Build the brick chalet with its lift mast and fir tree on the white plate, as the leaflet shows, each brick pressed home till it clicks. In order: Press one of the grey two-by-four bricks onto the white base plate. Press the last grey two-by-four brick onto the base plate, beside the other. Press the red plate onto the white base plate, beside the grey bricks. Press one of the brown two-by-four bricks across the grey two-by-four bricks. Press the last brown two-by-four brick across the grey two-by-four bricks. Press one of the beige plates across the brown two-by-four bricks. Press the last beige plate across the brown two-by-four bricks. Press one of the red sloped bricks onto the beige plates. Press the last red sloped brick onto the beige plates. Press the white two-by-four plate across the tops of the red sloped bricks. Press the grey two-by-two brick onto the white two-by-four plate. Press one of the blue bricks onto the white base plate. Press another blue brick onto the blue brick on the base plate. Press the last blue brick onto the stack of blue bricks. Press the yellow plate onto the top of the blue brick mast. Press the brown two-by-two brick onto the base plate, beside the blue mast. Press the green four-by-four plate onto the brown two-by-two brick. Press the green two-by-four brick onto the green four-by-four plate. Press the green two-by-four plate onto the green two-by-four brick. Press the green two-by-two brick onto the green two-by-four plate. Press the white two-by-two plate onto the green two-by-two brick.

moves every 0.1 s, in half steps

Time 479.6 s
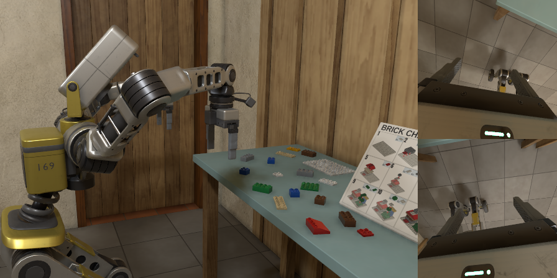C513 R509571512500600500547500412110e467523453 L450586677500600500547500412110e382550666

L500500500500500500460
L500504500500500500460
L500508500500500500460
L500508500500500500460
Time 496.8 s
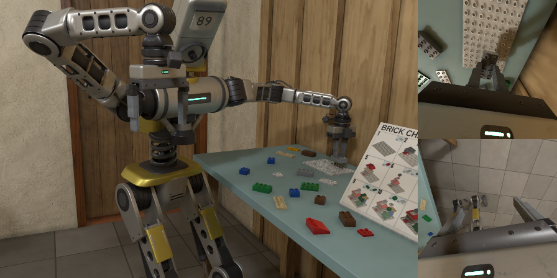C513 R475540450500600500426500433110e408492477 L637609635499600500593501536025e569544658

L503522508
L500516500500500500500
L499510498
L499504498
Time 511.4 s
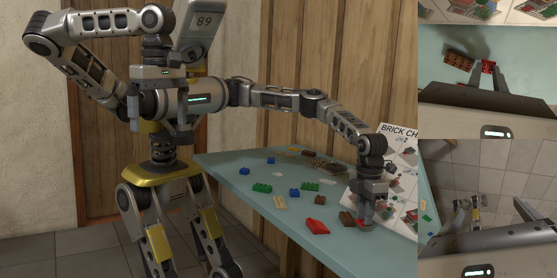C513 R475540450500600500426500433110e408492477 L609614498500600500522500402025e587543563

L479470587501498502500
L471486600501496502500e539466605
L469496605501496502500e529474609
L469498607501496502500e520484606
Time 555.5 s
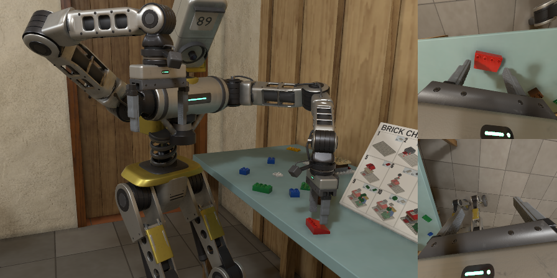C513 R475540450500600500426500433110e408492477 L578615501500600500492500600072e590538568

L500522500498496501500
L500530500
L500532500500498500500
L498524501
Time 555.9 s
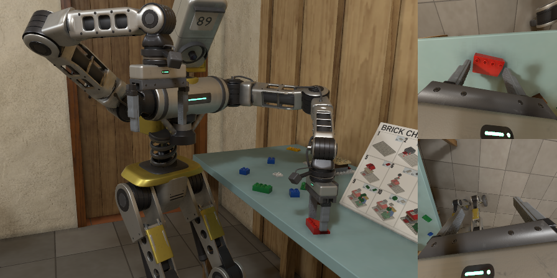C513 R475540450500600500426500433110e408492477 L578620501500600500490500599072e589541568

L500514500
L500508500
hold
hold
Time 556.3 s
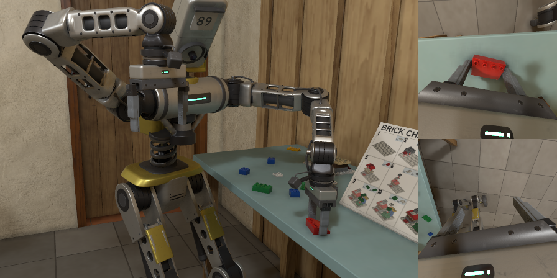C513 R475540450500600500426500433110e408492477 L578623501500600500490500599072e589542567

L500498500500500500460
L500498500500500500460
L500500500500500500460
L500500500500500500490
L500498500500500500490
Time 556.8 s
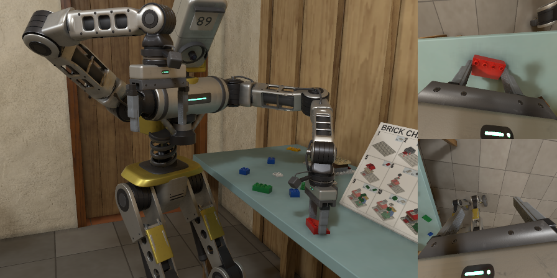C513 R475540450500600500426500433110e408492477 L578622501500600500490500599063e589542567

L501482504500502500490
L507466514500504500500
L521464546500512500500
L537470578500522500500
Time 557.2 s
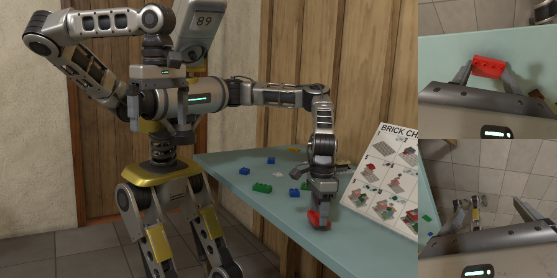C513 R475540450500600500426500433110e408492477 L580617505500600500495500600063e592538573

L544476595500528500500
L545478599500528500500e522480599
L545478599502528499500e513482600
L544478597502528499500e506488602
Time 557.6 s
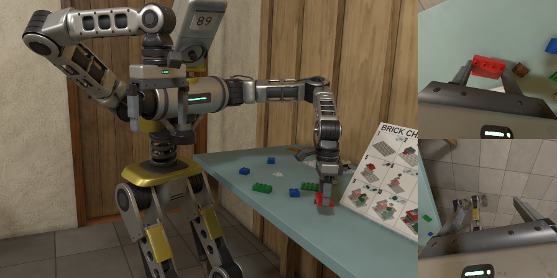C513 R475540450500600500426500433110e408492477 L590611527500600499516501599063e597534595

L544478597500528500500e498492603
L544478597500528500500
L545478599503528501500
L545478599503528501500
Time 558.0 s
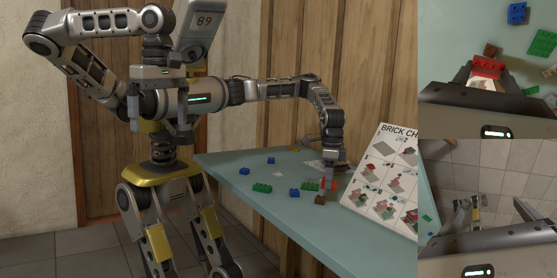C513 R475540450500600500426500433110e408492477 L600606549500600500537500593063e595534619

L546482596500528500500
L547486598500528500500
L547490598502530499500
L545492599502530499500
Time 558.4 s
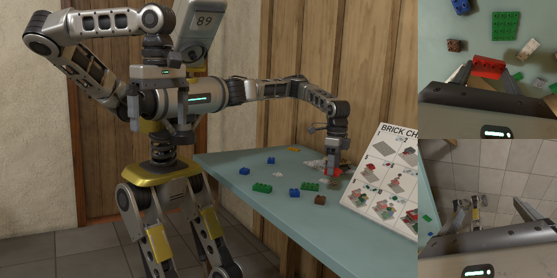C513 R475540450500600500426500433110e408492477 L610603570500600499556501583063e587536638

L545494599502528499500
L547494598499528498500
L548496600500530500500
L546496600502530499500
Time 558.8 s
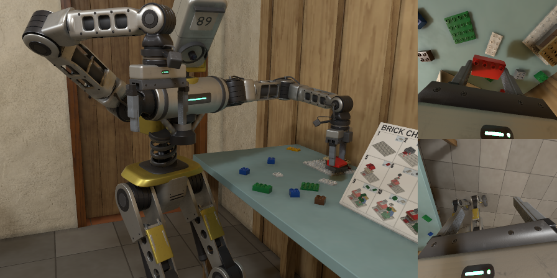C513 R475540450500600500426500433110e408492477 L620602593500600499573501568063e578540651

L545494599502530499500e468516529
L545494599500530500500e473516525
L545496599500528500500e479512518
L544496595502528499500
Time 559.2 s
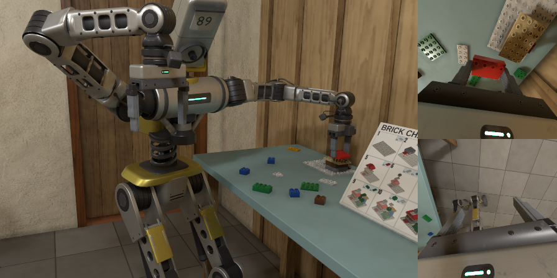C513 R475540450500600500426500433110e408492477 L630601615499600499586501551063e572543656

L538502580502524499500
L529512560501518497500
L516518532499512498500
L506520511
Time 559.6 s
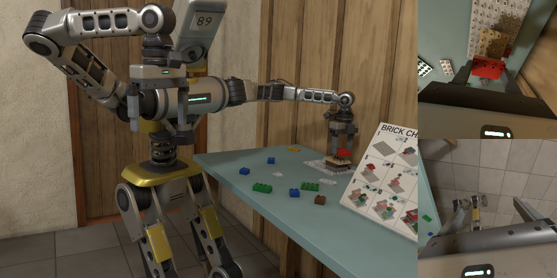C513 R475540450500600500426500433110e408492477 L637603628500600499592500538063e571543657

L502516499
L500512500
hold
hold
